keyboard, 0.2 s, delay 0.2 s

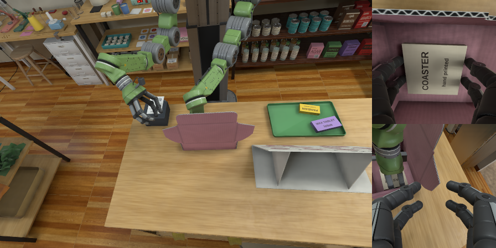R -213 594 444, 56 64 -53, -39 -36 -85, 40, tips 18 -28 146, 18 28 146, -18 28 147, -18 -28 146. L -45 812 480, 0 100 0, 100 0 -4, 98, tips 18 57 147, 18 -57 148, -18 -57 147, -18 57 147. Base. Camera 829, -12 83 55, 99 14 0

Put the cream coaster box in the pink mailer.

L> r7 z5 middle 0 4 0
